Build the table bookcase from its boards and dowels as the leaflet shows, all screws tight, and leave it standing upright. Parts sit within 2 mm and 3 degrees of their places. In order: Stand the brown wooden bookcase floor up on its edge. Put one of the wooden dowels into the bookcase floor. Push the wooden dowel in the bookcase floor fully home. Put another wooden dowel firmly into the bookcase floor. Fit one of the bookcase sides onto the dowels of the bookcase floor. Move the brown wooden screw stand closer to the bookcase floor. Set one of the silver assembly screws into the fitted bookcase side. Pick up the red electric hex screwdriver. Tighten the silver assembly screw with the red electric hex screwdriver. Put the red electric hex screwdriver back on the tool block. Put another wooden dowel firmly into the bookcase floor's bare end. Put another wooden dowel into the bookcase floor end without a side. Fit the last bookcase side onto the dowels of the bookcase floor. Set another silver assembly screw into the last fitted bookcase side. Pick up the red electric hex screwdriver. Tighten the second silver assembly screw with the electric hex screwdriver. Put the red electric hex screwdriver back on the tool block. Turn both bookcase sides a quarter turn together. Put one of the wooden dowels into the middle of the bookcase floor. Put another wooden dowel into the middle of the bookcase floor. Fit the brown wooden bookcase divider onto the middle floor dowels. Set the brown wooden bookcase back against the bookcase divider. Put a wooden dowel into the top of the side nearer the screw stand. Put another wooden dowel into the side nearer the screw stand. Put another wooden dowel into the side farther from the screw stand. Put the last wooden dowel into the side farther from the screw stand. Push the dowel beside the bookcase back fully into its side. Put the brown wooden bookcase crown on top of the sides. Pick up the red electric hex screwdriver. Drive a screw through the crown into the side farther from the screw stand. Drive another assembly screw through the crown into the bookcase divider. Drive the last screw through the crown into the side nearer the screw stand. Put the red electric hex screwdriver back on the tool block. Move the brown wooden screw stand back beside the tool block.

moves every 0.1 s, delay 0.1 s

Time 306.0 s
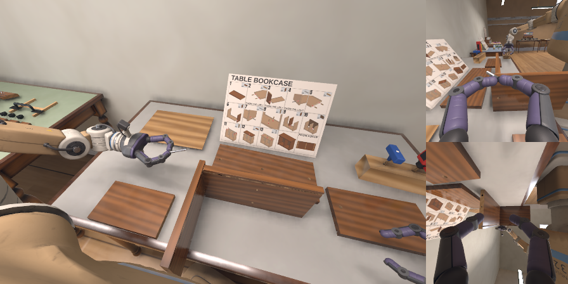C545 R599608276425553539453500412046t500468645i500531646e636548196 L470593332597500476476499403001t500511631i500493629e382550308 E528544

L496538499e515529510
L497538499501499499500e515533506
L498538499e515536501
L500535498e513534497
L507528497e511525498
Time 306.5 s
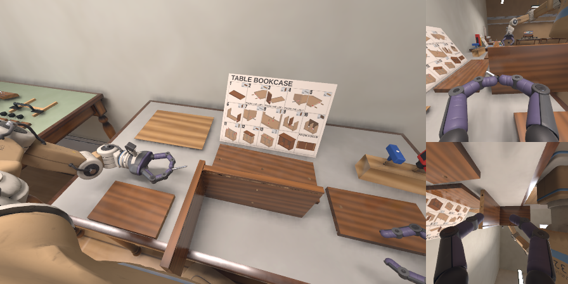C545 R599608276425553539453500412046t500468645i500531646e636548195 L469614332597500476476500403001t500511631i500493629e390567310 E528544

L513517496e509513501
L515507496e506503503
L513501496500500501500e502499503
L507499497
hold
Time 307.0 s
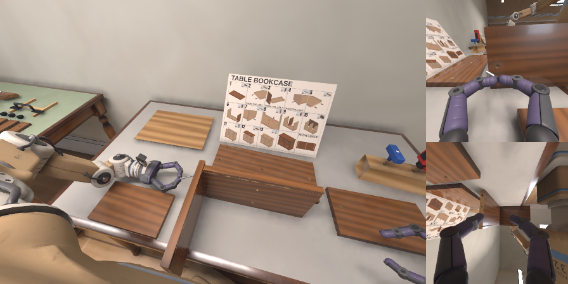C545 R599608276425553539453499412046t500468645i500531646e636548195 L475621330597500477477500403001t500511631i500493629e392571311 E528544

hold
hold
hold
hold
hold
L494498500
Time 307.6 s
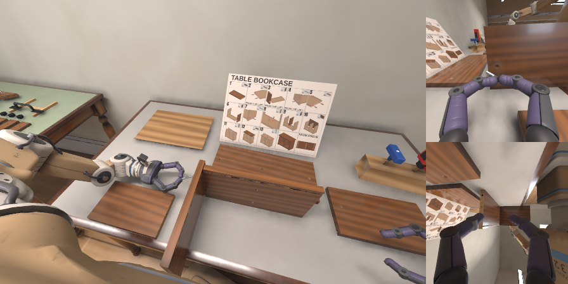C545 R599608276425553539453500412046t500468645i500531646e636547195 L475621330597500477477500403001t500511631i500493629e392570311 E528544

L489498501
L489499502
L492499502
hold
L499498499
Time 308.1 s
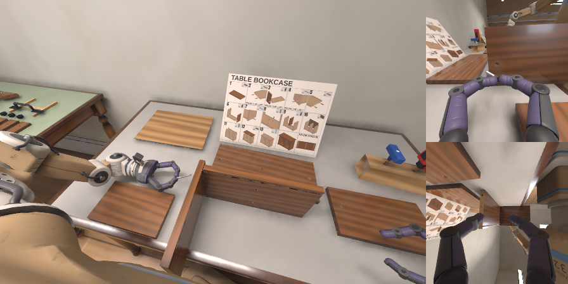C545 R599608276425553539453500412046t500468645i500531646e636547195 L471621331597500477477500403001t500511631i500493629e391570310 E528544

hold
hold
R499494499
R499488499
R500482499
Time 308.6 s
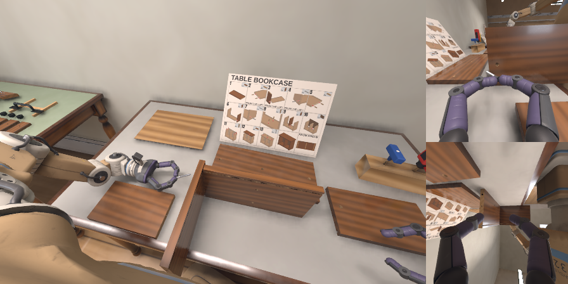C545 R599606276425553540453500412046t500468645i500531646e636547195 L471620331597500477477500403001t500511631i500493629e391570310 E528544

R500477499
R499472499
R499467499
R500462499
R499461499
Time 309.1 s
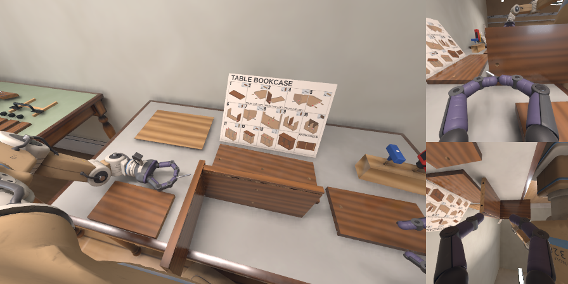C545 R599590276425553540453500412046t500468645i500531646e636542192 L471620331597500477477500403001t500511631i500493629e391570310 E528544

R499468499
R499476499
R499487499
hold
hold
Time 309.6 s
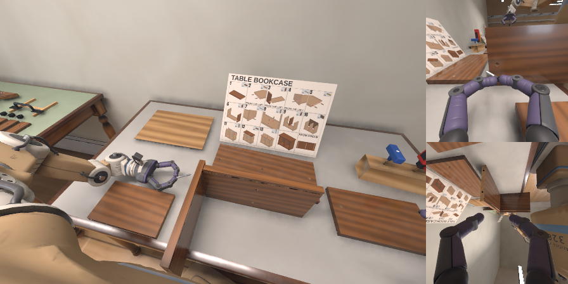C545 R599580276425553539453500412046t500468645i500531646e636539192 L471620331597500477477500403001t500511631i500493629e391570310 E528544

R500499499
B500501500
B499509500
B498523501
B497538501
B497547500
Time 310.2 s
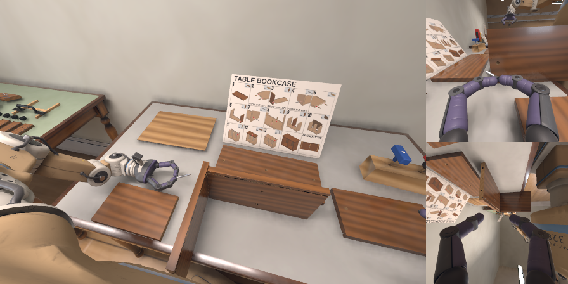C544 R598580276425553539453500412046t500468645i500531646e634539193 L470620331597500477477500403001t500511631i500493629e389571310 E528544

B496553500
B496550500
B497543500
B498529501
hold
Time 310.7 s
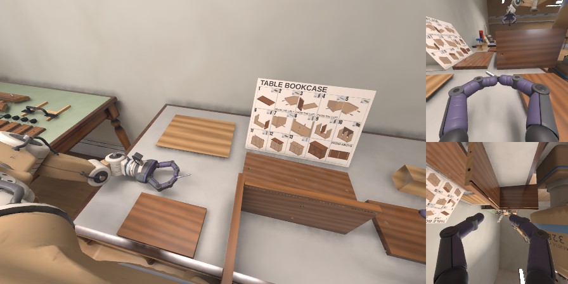C545 R599580276425553539453500412046t500468645i500531646e637539191 L472621331597500477477500403001t500511631i500493629e392570309 E528544

hold
hold
hold
hold
hold
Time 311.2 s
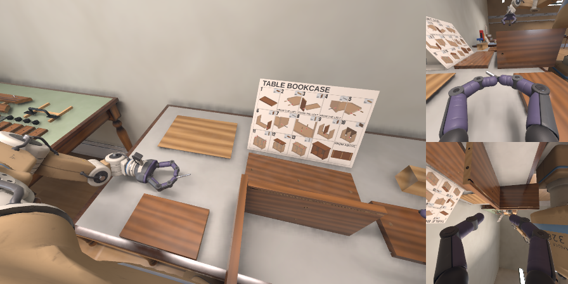C545 R599580276425553539453499412046t500468645i500531646e636539192 L471620331597500477477500403001t500511631i500493629e391570310 E528544

hold
hold
L505499497503502499500
L510499495507504498500
L513498494509505497500
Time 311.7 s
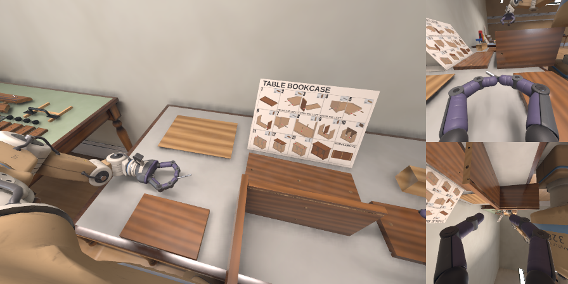C545 R599580276425553539453500412046t500468645i500531646e636539192 L473621330597500474474505404001t500511631i500493629e392571311 E528544

L513498494510505497500
L513499494510506497500
L514499494510506497500
L514499493510506498500
L515498493510506498500
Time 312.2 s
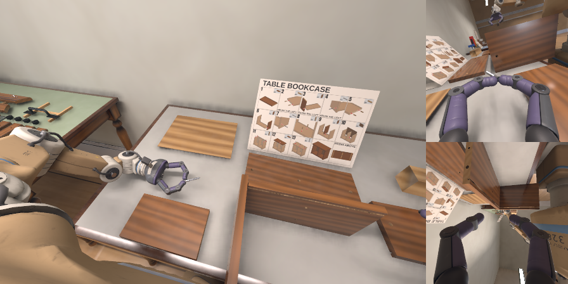C545 R599580276425553539453500412046t500468645i500531646e636539192 L480621327593500464465524409001t500511631i500493629e397571316 E528544

L514498494510506497500
L514499494510506497500
L513499493510505497500
L514498493510505497500
L514498494510506498500
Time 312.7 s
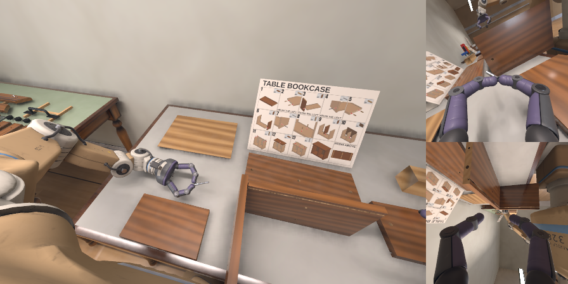C545 R599580276425553539453500412046t500468645i500531646e636539192 L488621324589502455458542419001t500511631i500493629e403569320 E528544

L514499493509506498500
L513499493510506497500
L514498493510506497500
L514498494510505497500
L514498493510506497500
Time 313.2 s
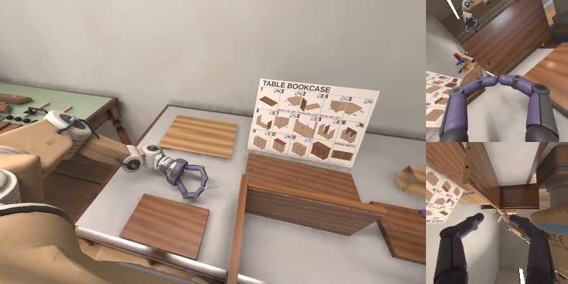C545 R599580276425553539453500412046t500468645i500531646e636539192 L496621320584507447453558433001t500511631i500493629e411567325 E528544

L513498493510506498500
L513499494510506498500
L514499494510505497500
L513498494509505497500
L510498494507504498500
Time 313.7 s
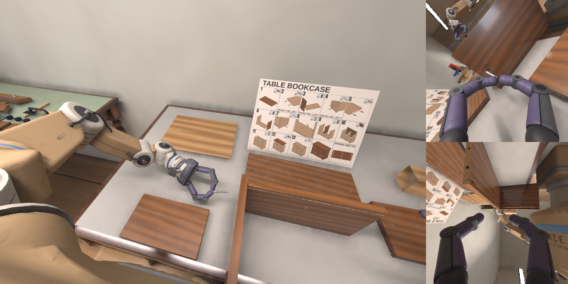C545 R599580276425553539453500412046t500468645i500531646e635539191 L503621317579513440450571450001t500511631i500493629e418564329 E528544

L507498496505503499500
L503499498503502499500
hold
hold
L499498499
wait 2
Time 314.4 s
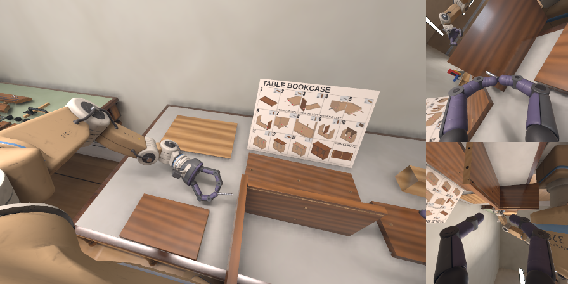C545 R599580276425553539453500412046t500468645i500531646e635539191 L505621316577515438450574455001t500511631i500493629e420563330 E528544

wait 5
L499499500501500502500
L500499500501501504500e501495502
L501499500501502505500
L501499499501502505500
L501499499501501504500
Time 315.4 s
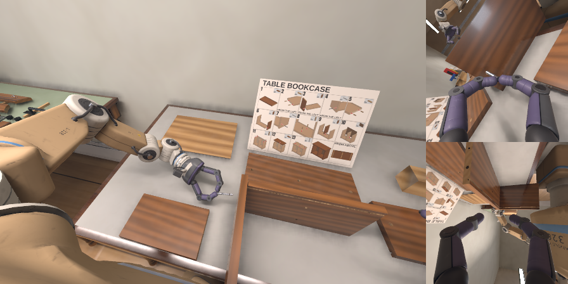C545 R599580276425553539453500412046t500468645i500531646e635539191 L505621316575520437445571457001t500511631i500493629e421559332 E528544

L501499499501501503500e501497501
L503499499501501502500
L503499498
hold
L500498499
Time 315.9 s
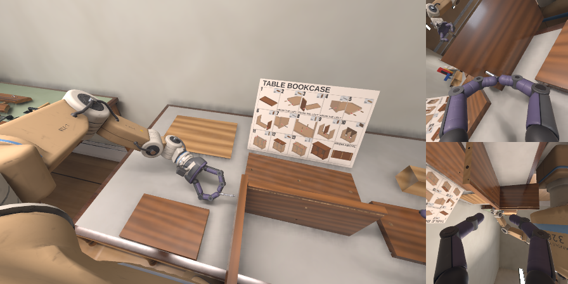C545 R599580276425553539453500412046t500468645i500531646e635539191 L507621316573523436442570458001t500511631i500493629e422558332 E528544

hold
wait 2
L500499499
L501499499
L502499499
L502499499
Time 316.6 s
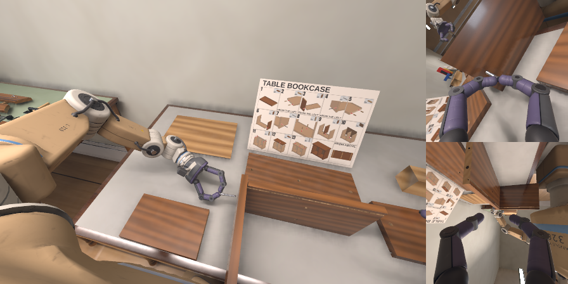C545 R599580276425553539453500412046t500468645i500531646e635539191 L507621316573523436442570458001t500511631i500493629e422559332 E528544

L503499498
L503499498
L503498498
L503498499
L503498499
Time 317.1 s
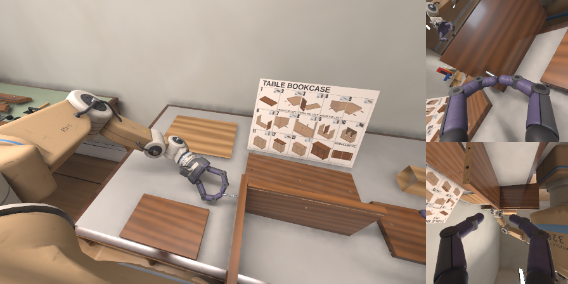C545 R599580276425553539453500412046t500468645i500531646e635539191 L509621315573523436441569458001t500511631i500493628e423559332 E528544

L499499499
hold
hold
hold
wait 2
L497498500
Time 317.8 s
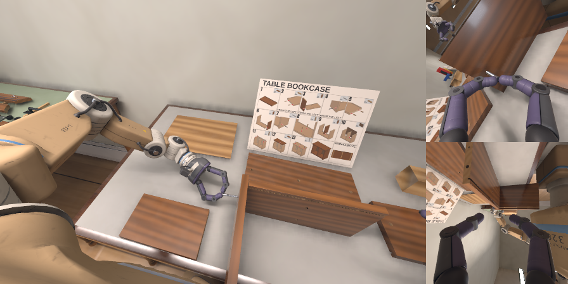C545 R599580276425553539453500412046t500468645i500531646e635539191 L509621315573523436442569458001t500511631i500493628e423559332 E528544

L494498500
L491498501
L489499502
L490499501
L493499500
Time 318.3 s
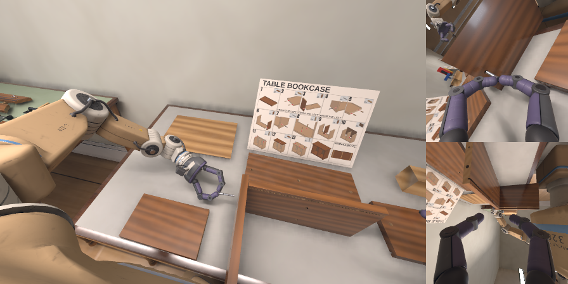C545 R599580276425553539453500412046t500468645i500531646e635539191 L505621316573523436442570458001t500511631i500493628e420558332 E528544

L497498500
hold
hold
L499499499
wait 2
L502499499500499499500
L504500499500500498500
L505500498499500498500
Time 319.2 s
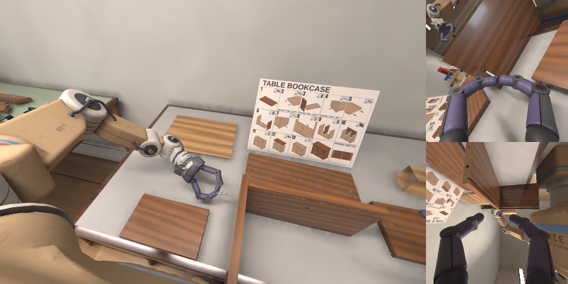C545 R599580276425553539453500412046t500468645i500531646e635539191 L505621316574523437442570458001t500511631i500493628e421559332 E528544

L505500498
L504499498500500499500
L503499498
hold
hold
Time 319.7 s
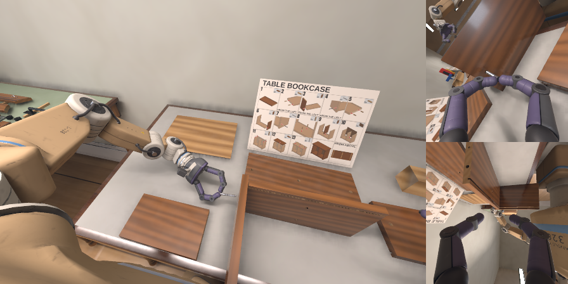C545 R599580276425553539453500412046t500468645i500531646e635539191 L508622316574521436444571458001t500511631i500493628e422561332 E528544

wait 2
L500498499
L502498499
L503499499
L503499498
L503499498
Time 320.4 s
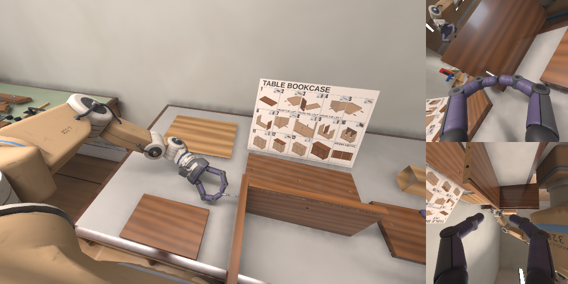C545 R599580276425553539453500412046t500468645i500531646e635539191 L509622316574521436443571458001t500511631i500493628e423561332 E528544

L503498498
L503498499
L499499499
L498499499
hold
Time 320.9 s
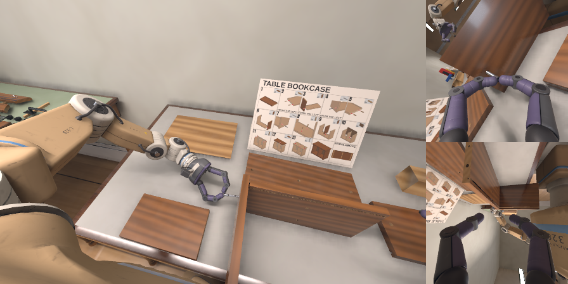C545 R599580276425553539453500412046t500468645i500531646e635539191 L509622315574521436443571457001t500511631i500493628e423561332 E528544

hold
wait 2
L497498500
L495498501
L492498502
L490499502500500499500
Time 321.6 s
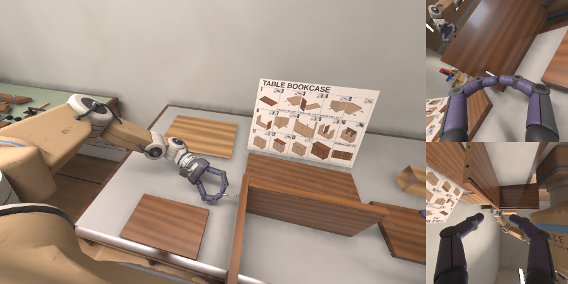C545 R599580276425553539453500412046t500468645i500531646e635539191 L508621316574521436444571458001t500511631i500493628e422561331 E528544

L491499501
L494498500
L496498500
hold
hold
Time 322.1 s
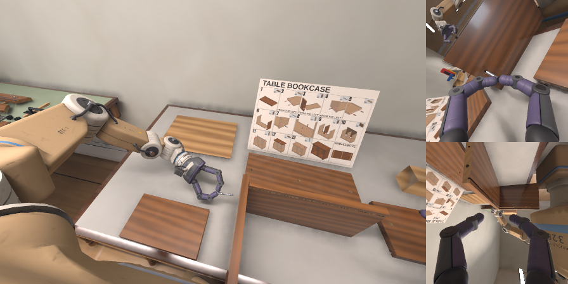C545 R599580276425553539453500412046t500468645i500531646e635539191 L505621317574520436444571457001t500511631i500493628e420561331 E528544

hold
hold
L503499498500501499500
L507500498
L507500498
L504499498t500496498i500504498
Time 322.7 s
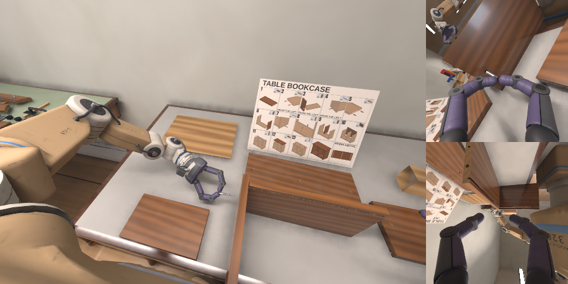C545 R599580276425553539453500412046t500468645i500531646e635539191 L507622316574520435444572458001t500511631i500493628e422562331 E528544

L502499498
hold
L499499499
hold
hold
L500498499
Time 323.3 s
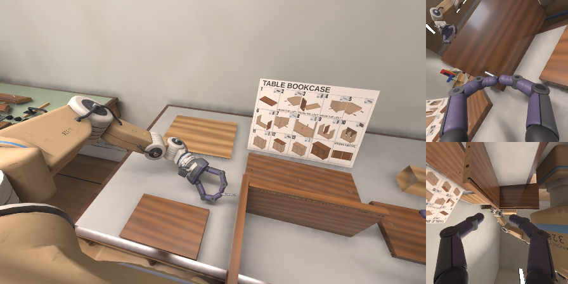C545 R599580276425553539453500412046t500468645i500531646e635539191 L508622316574520436444572458001t500511631i500493628e423562331 E528544

L501498499500501500500
L502499499
L503499498
L503499498
L503498498
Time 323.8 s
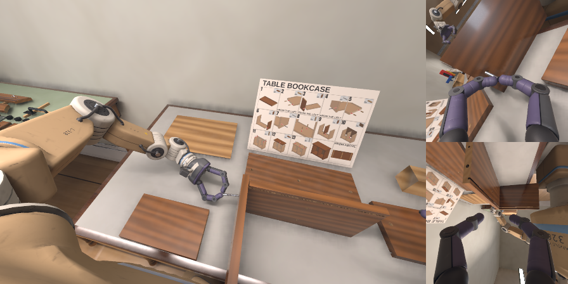C545 R599580276425553539453500412046t500468645i500531646e635539191 L509622316573520435444571458001t500511631i500493628e424562331 E528544

L499498499
hold
hold
hold
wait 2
L497499500
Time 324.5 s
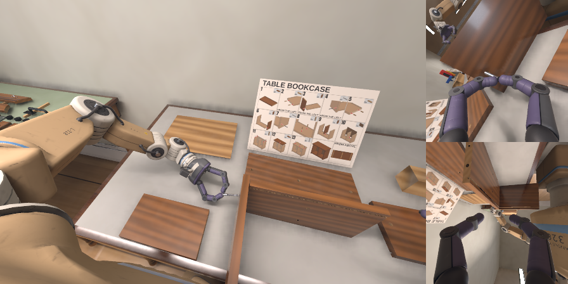C545 R599580276425553539453500412046t500468645i500531646e635539191 L509622316573520435444571458001t500511631i500493628e424562331 E528544

L495499501
L492499502500499500500
L491499502
L492498501
L494498500
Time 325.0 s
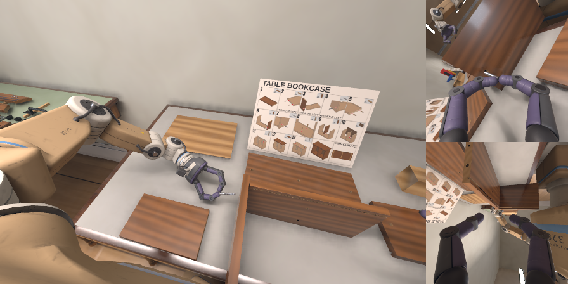C545 R599580276425553539453500412046t500468645i500531646e635539191 L506622317574520436444571458001t500511631i500493628e421562331 E528544

L496499500
hold
hold
hold
hold
L501499498500502500500
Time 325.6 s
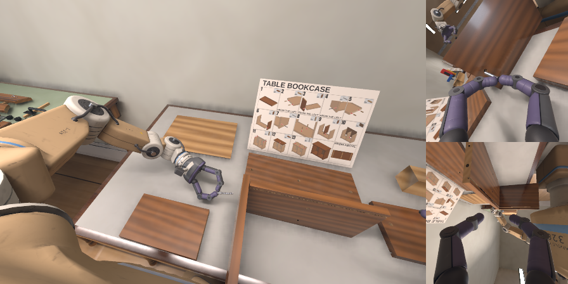C545 R599580276425553539453500412046t500468645i500531646e635539191 L505622317574520436444571458001t500511631i500493628e421562331 E528544

L503499498500503500500
L504499498500504501500
L504499498500503501500
L504499498
L503499498
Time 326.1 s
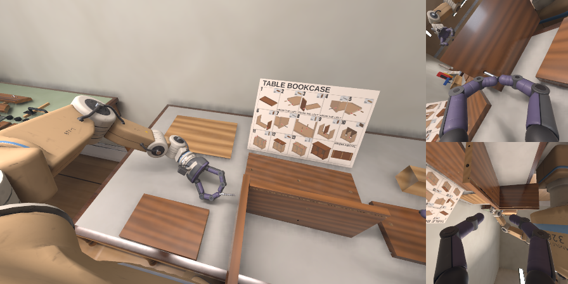C545 R599580276425553539453500412046t500468645i500531646e635539191 L507622316570520432441571460001t500511631i500493628e425562332 E528544

L502498498i500503499
hold
hold
hold
hold
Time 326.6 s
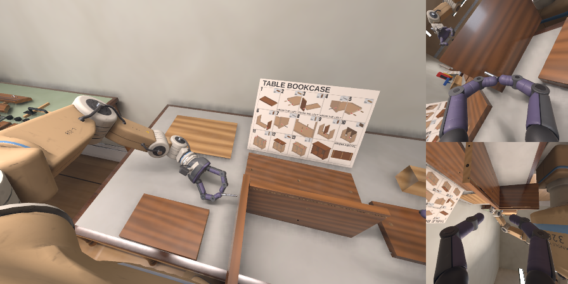C545 R599580276425553539453500412046t500468645i500531646e635539191 L508622316570520432441571460001t500511631i500493628e425562332 E528544

L500499499
L502499499501501500500
L503499498
L503499498
L503499498
L503498499
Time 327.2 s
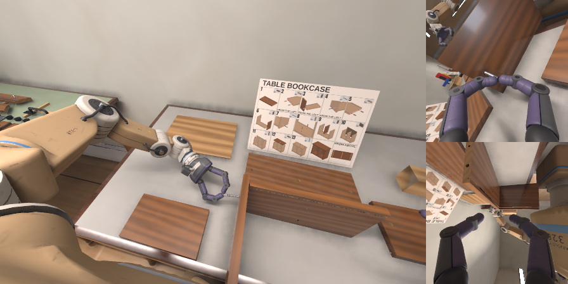C545 R599580276425553539453500412046t500468645i500531646e635539191 L510622315570521431441571462001t500511631i500493628e427562332 E528544

L503498499
L499499499
hold
hold
L499498499
hold
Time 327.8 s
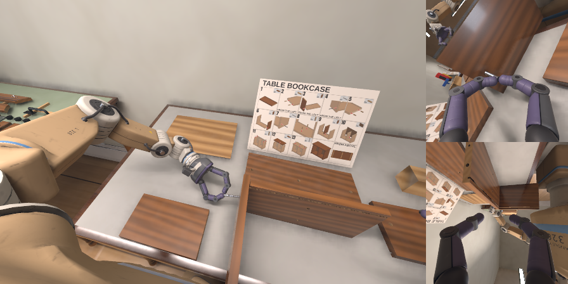C545 R599580276425553539453500412046t500468645i500531646e635539191 L510622315570521432441571462001t500511631i500493628e427562332 E528544

hold
L497498500
L494498501
L491498502
L489499502500500501500
L491499501
